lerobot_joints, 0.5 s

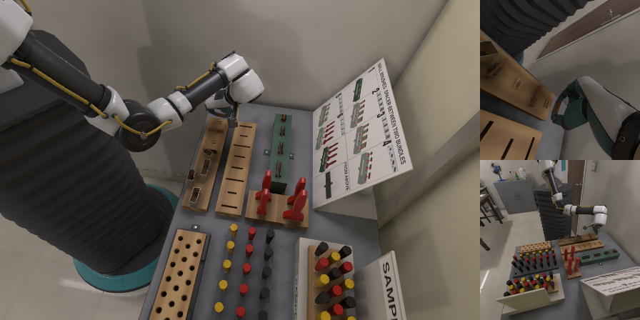R joints 19 13 79 55 -100 -122, 453 -203 49, 33 18 -93, -49 87 0, 16, tips 15 25 124, 15 69 126, 7 44 64, -10 41 57, -22 41 52. Torso joints 450. Base. Camera 14 -706 704, 43 39 -81, 70 -71 3
{"j1.pos": 19.0, "j2.pos": 13.0, "j3.pos": 79.2, "j4.pos": 54.9, "j5.pos": -99.8, "j6.pos": -121.9, "grip.pos": 17, "thumb_x.pos": 14.6, "thumb_y.pos": 25.2, "thumb_z.pos": 124.3, "index_x.pos": 14.6, "index_y.pos": 69.2, "index_z.pos": 125.5, "middle_x.pos": 6.7, "middle_y.pos": 43.6, "middle_z.pos": 64.4, "ring_x.pos": -9.7, "ring_y.pos": 40.9, "ring_z.pos": 57.2, "little_x.pos": -21.6, "little_y.pos": 41.0, "little_z.pos": 52.1, "t1.pos": 450.4, "forward.pos": 0.0, "left.pos": 0.0, "turn_left.pos": 0.0}

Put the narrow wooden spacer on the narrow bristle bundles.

{"j1.pos": 15.9, "j2.pos": 20.5, "j3.pos": 85.3, "j4.pos": 59.8, "j5.pos": -86.0, "j6.pos": -101.5, "grip.pos": 1, "thumb_x.pos": 16.6, "thumb_y.pos": 47.2, "thumb_z.pos": 118.2, "index_x.pos": 18.0, "index_y.pos": 47.1, "index_z.pos": 119.2, "middle_x.pos": 6.7, "middle_y.pos": 44.6, "middle_z.pos": 62.7, "ring_x.pos": -10.6, "ring_y.pos": 42.5, "ring_z.pos": 55.7, "little_x.pos": -21.3, "little_y.pos": 41.0, "little_z.pos": 52.0, "t1.pos": 450.4, "forward.pos": 0.0, "left.pos": 0.1, "turn_left.pos": 0.0}
